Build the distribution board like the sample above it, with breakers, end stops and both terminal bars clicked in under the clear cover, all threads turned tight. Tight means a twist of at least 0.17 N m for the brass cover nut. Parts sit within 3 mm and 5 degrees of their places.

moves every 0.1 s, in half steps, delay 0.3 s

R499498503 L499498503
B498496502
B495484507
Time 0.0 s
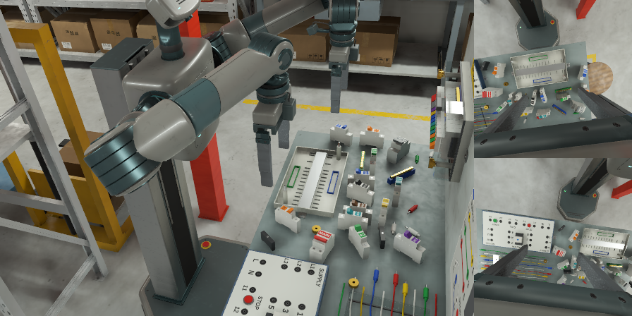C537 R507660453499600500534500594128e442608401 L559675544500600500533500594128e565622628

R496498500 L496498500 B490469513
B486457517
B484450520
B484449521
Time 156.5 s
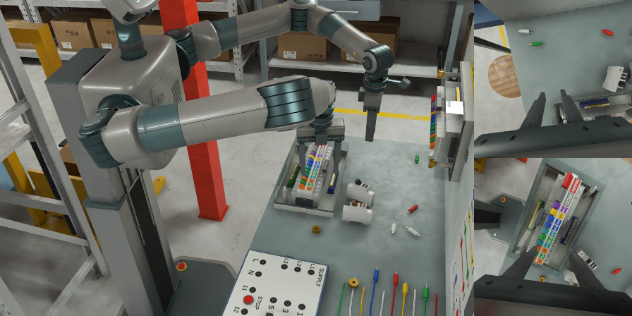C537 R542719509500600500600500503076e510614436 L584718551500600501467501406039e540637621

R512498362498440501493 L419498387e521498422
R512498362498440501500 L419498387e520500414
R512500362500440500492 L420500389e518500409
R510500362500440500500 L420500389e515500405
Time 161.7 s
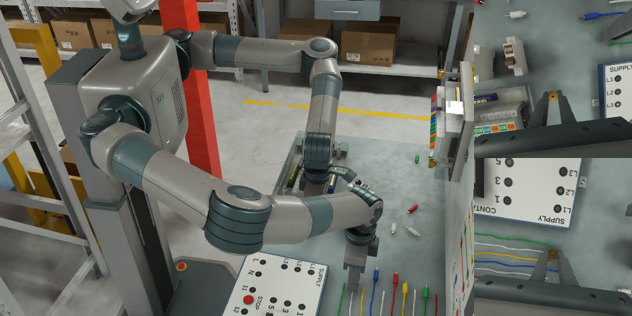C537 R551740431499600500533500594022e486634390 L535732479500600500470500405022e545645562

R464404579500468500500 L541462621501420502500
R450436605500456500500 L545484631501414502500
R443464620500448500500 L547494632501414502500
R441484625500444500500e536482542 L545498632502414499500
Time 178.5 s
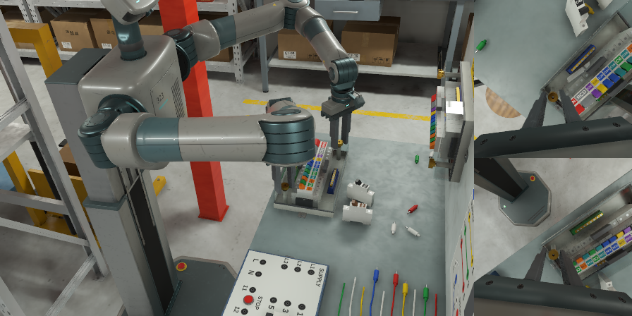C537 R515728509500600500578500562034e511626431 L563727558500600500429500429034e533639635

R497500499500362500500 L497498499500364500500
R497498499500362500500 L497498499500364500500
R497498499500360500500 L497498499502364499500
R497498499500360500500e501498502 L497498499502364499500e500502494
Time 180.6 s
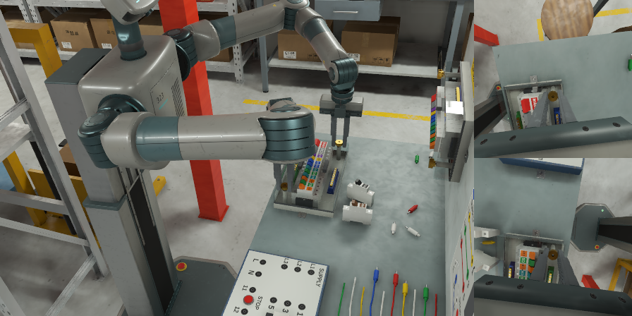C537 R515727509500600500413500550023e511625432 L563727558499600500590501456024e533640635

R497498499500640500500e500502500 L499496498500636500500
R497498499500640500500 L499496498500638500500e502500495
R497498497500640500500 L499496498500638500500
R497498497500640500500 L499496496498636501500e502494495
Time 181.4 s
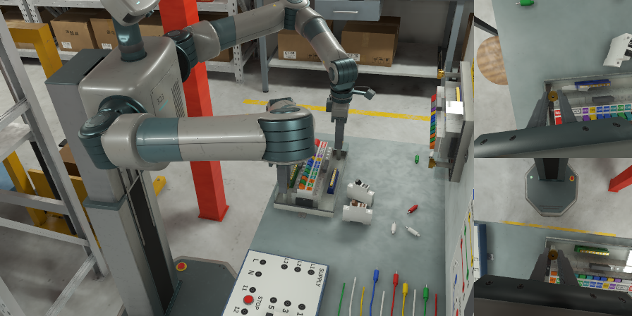C537 R515728509500600500554500584023e511625432 L563727559499600501455500411024e533638635

R497498497500640500500 L499496496498636501500
R497498497500638500500e499504498 L499496496498636501500e504498499
R497498497500638500500 L499496496498636501500
R497498497500640500500 L499496496498636501500
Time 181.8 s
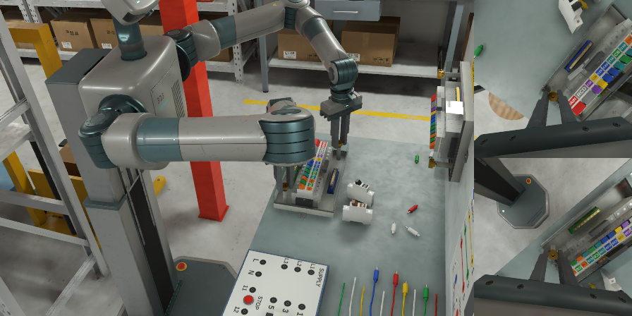C537 R515728509500600500598500518023e511626431 L563727559500600501404500470024e533639635

R497498497500640500500e500502500 L499496496500636500500
R497498497500640500500 L497496497500636500500
R497498497500640500500 L497496497500638500500e502496495
R497498497500640500500 L497496497500638500500
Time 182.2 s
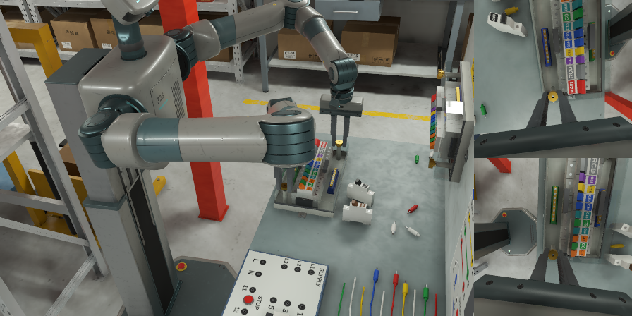C537 R515728509500600500581500441022e511627431 L563727559500600500412500547024e533638635

R497498497500640500500 L497496497500638500500
R497498497500640500500e501508496 L497496497500636500500
R497498497500640500500 L497496497500636500500
R497498497500632500500e501504502 L497496497500628500500
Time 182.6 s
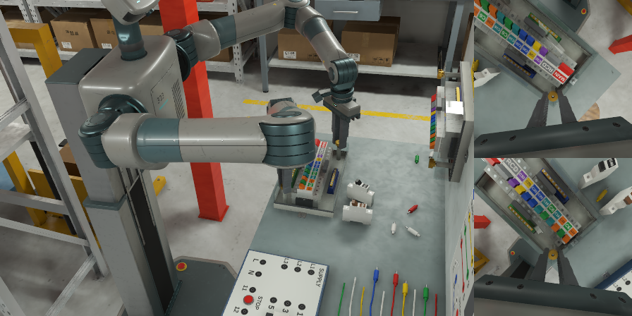C537 R515728509500600500512500401022e511627431 L564727559500600500473500596024e533638635

R497498497500594500500 L497496497500592500500
L497496497500550500500
R497498497500518500500
hold
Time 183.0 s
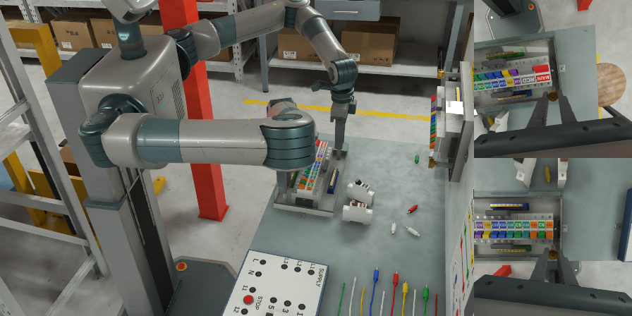C537 R515728509500600500438500421022e511628430 L564727558500600500547500588024e533638635

hold
hold
R497498497500500500512 L497496497500500500511
hold
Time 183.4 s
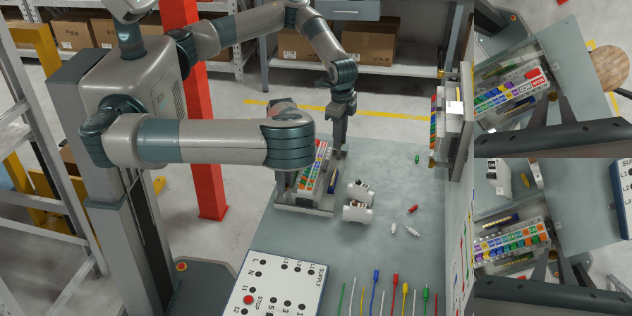C537 R515728509500600500428500431022e511628430 L564727558500600500559500581024e533638635

hold
hold
R498498501500476500500 L498498501500476500500
R498498501500432500500 L498498501500434500500e502496495
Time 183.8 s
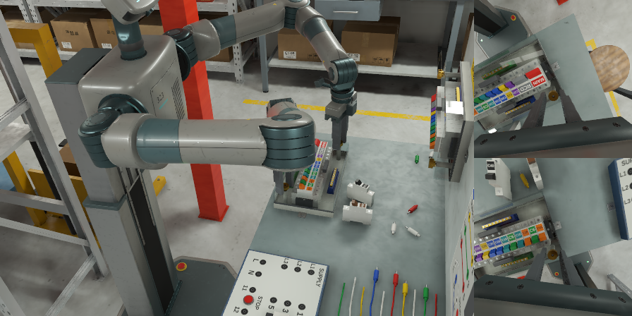C537 R515728509500600500428500431034e511628430 L563727558500600500559500581035e533638635

R496498499500392500500 L497498499500396500500
R497498499499372498500e501498502 L497496499500374500500
R497498499499364498500 L496498499500368500500
R497498499500362500500e501496502 L496498499500364500500
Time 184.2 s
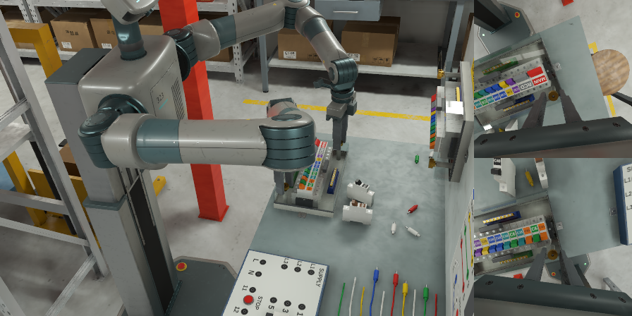C537 R515728509500600500445500417034e511628430 L564727558500600500541500591035e533638635

R497498499500360500500 L497498499500364500500
R497498499500360500500e500494500 L497498499500364500500e500502494
R497498499500360500500 L497498499500364500500
R497498499500362500500 L497498499500364500500
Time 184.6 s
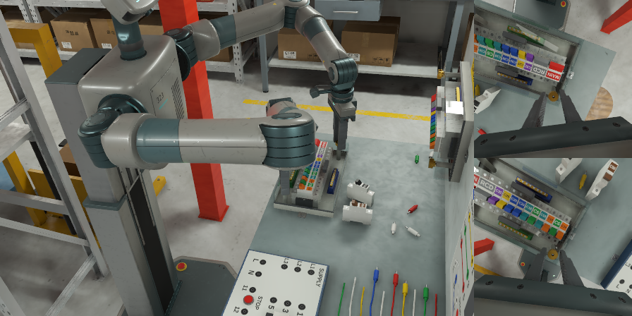C537 R515728509500600499520499402034e512627431 L563727558500600500465500594035e533638635

R497498499500362500500e500498500 L497496499500364500500e502502495
R497498499500362500500 L497496499500364500500
R497498499500360500500 L497498499500364500500
R497498499500360500500e500498500 L497498499500364500500e502502495
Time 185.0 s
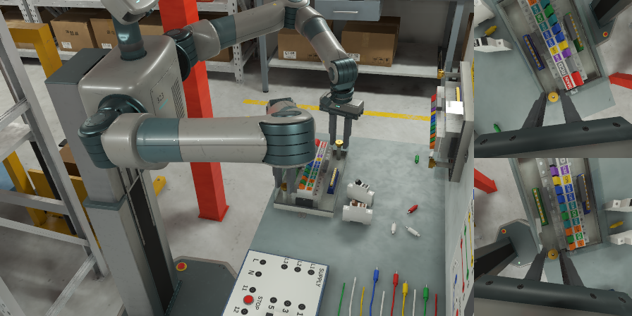C537 R515728509500600499585500447034e511626431 L563727558500600500409500541035e533638635

R497498499500360500500 L497498499500364500500
R497498499500362500500 L497498499500364500500
R497498499500362500500e500500500 L497498499502364499500
R497498499500362500500 L497498499502364499500
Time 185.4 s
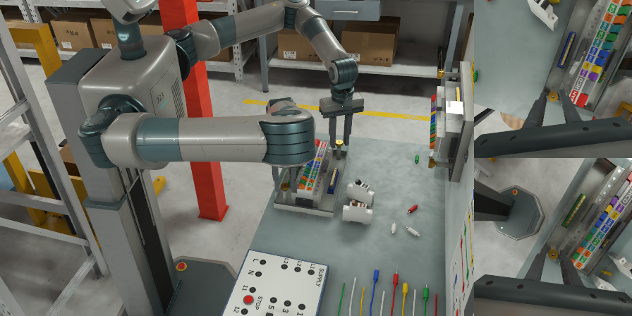C537 R515728509500600500597500526034e511626431 L563727558500600500407500463035e533638635

R497498499500360500500e501496502 L497498497502364499500e500500494
R497500499500360500500 L497498497500364500500
R497500499500360500500 L497496499500364500500
R497500499500362500500e501498502 L497498499500364500500e499502496
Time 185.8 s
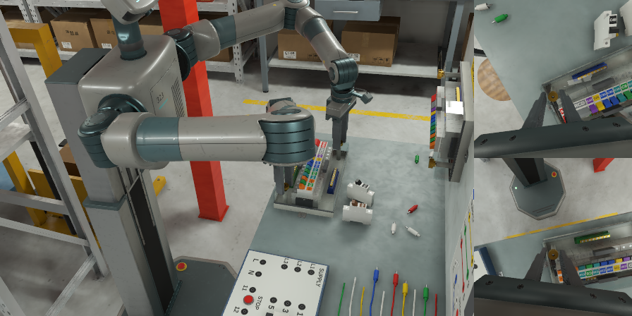C537 R515727509500600500548500588034e511625431 L563727558500600500461500408035e533639635

R497498499500362500500 L497498499502364499500
R497498499499360498500 L497498499502364499500
R497498499499360498500e501504502 L497498499502364499500e502502495
R497498499500360500500e500498500 L497498499500364500500
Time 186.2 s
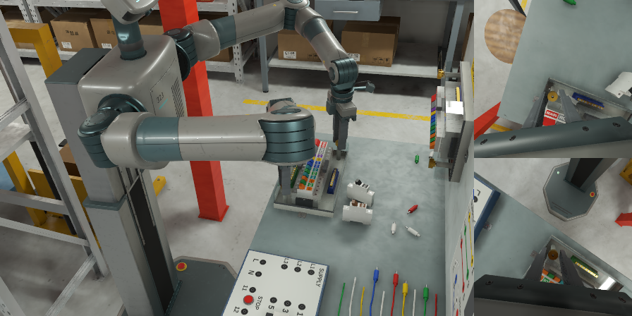C537 R515728509500600500469500595034e511625432 L563727558499600500539500408035e533639635

R497498499500386500500 L497496499500388500500
R497498499500428500500 L497496499500430500500
hold
hold
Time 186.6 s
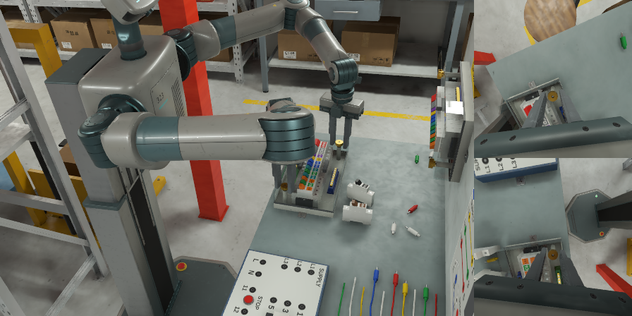C537 R515728509500600500410500543034e511624432 L563727558500600500593500463035e533639635

R497498497500498500475 L497498499500498500475
hold
hold
hold
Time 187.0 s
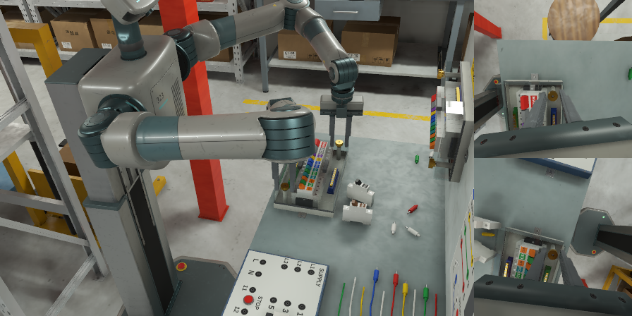C537 R515728509500600500402500522034e511624432 L563727558499600500599501483035e533639635

R497498499500526500500 L497498499500524500500
R497498499500568500500 L497498499500566500500
R497498499500608500500e500502500 L497498499499604498500e505498496
R497498499500630500500 L497498499499626498500
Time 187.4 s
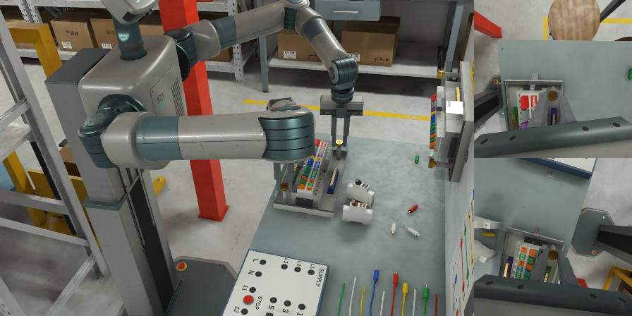C537 R515727509500600500403500522023e511624432 L563727558499600500598501483023e533639635

R497498499500636500500 L499498498499634498500
R497498499500638500500e501504502 L499498498499636498500
R497498499500640500500 L499498498499636498500
R497498499500640500500 L499498498500636500500e504496492
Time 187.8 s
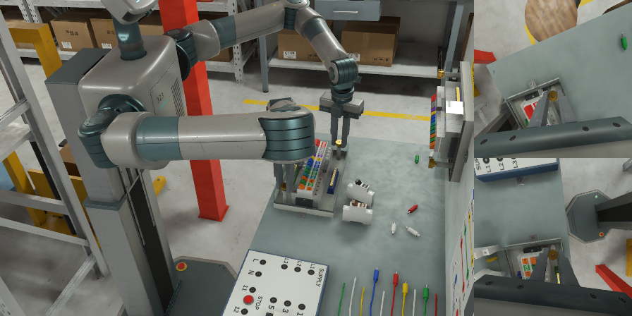C537 R515728509500600500433500574023e511625432 L563727558499600500573501431022e533639635

R497498499500640500500e500504500 L499498498500636500500
R497498497500640500500 L499498496498636501500
R497498497500640500500 L499498496498638501500
R497498497500640500500e501506496 L499498496498638501500
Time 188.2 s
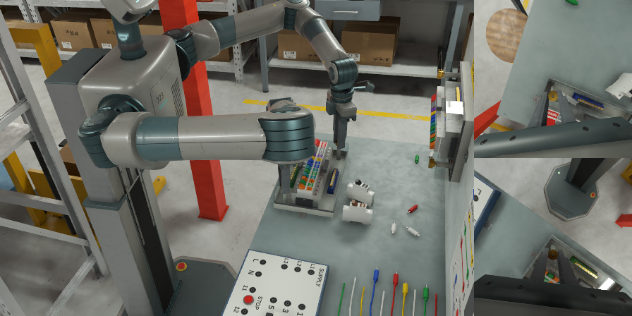C537 R515728509500600500507500600023e511625432 L563727559500600501502501400022e533639635

R497498497500640500500 L499498496498638501500
R497498497500640500500e501504502 L499498496498636501500
R497498497500640500500 L499498496498636501500
R497498497500640500500e499500498 L499498496498636501500e501498497
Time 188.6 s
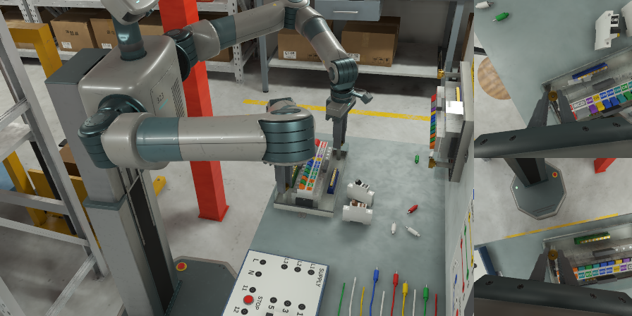C537 R515728509500600500578500563023e512626432 L563727559499600501429500429022e533638635

R497498497500640500500 L499498496498636501500
R497498497500640500500 L499498496498636501500
R497498497500640500500 L499498496498636501500
R497498497500640500500e499502498 L497496497498638501500e504498499
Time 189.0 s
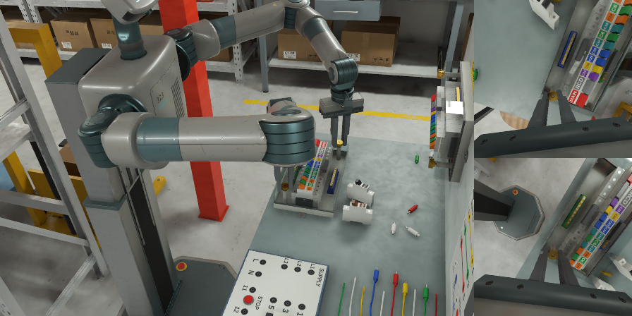C537 R515728509500600500599500486023e512626431 L563727559500600501400500501022e533638635

R495498498500640500500 L497496497498638501500
R495498498500640500500 L497496497500638500500
R495498498500640500500 L497496497500636500500
R495498498500640500500e499504498 L497496497500636500500e505498496
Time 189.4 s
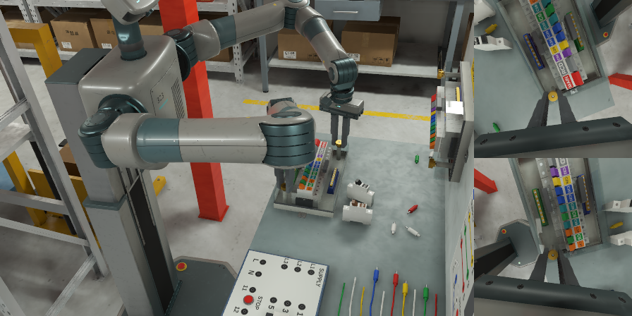C537 R515728509500600500558500418023e512627431 L563727559500600500431500572022e533638635

R495498498500640500500 L497496497500636500500
R495498498500640500500 L497496497500636500500
R495498498500616500500 L497496497500612500500
R495496498500572500500 L497496497500570500500
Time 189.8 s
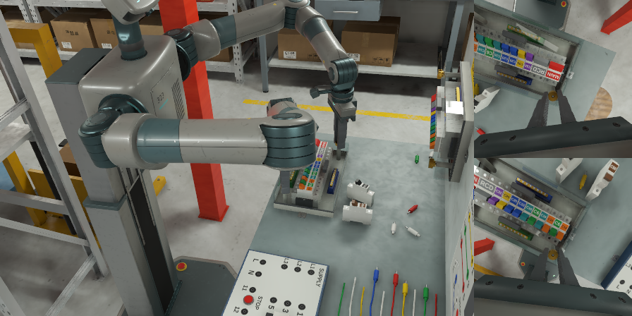C537 R515728509500600500480500402023e511627431 L564727559500600500504500600022e533638635

L497496497500532500500
hold
hold
hold
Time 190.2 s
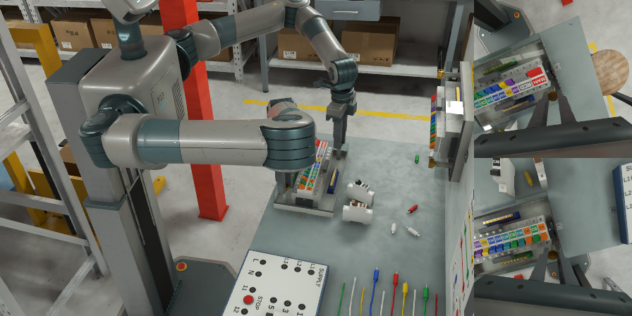C537 R515728509500600500428500431023e511628430 L564727558500600500558500581022e533638635

R496496499500500500511 L497496497500500500512
hold
hold
hold
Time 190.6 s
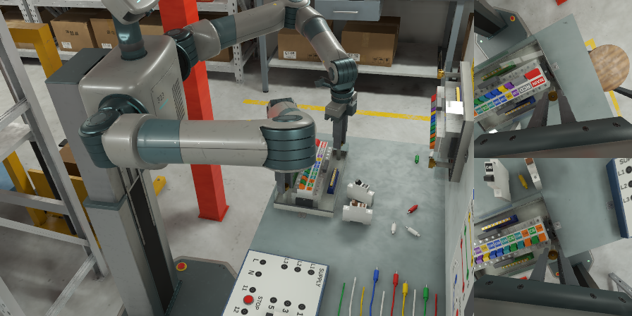C537 R515728509500600499426500433023e511628430 L564727558500600500560500580028e533638635

hold
hold
R497498497500492500500e499496498 L497498499500494500500
R497500499500454500500e500494500 L497498499500456500500e502498495
